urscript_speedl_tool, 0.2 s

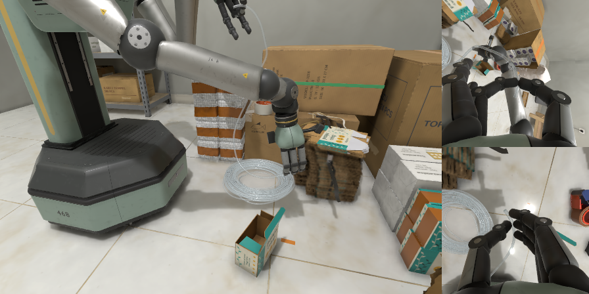R 207 370 563, 21 98 -7, -1 -7 -100, 1, tips 0 -16 145, 23 -1 146, 0 3 148, -23 2 146. L 64 -61 693, 51 57 -64, 4 -76 -65, 0, tips 0 13 130, 23 -78 145, 0 -2 132, -23 -78 145. Camera 603, -1 46 89, 100 3 0

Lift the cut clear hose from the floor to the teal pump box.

speedl(in_tool([-0.002, 0.000, -0.114, -0.55, 0.33, -0.34]), a=5) # right
rq_move(255) # right
set_thumb([0.000, 0.000, 0.000]) # right
set_index([0.000, 0.000, 0.000]) # right
set_middle([0.000, 0.000, 0.000]) # right
set_ring([0.000, 0.000, 0.000]) # right
speedl(in_tool([-0.013, -0.050, 0.060, 0.05, 0.12, 0.47]), a=5) # left
rq_move(255) # left
set_thumb([0.000, 0.000, 0.000]) # left
set_index([0.000, 0.000, 0.000]) # left
set_middle([0.000, 0.000, 0.000]) # left
set_ring([0.000, 0.000, 0.000]) # left
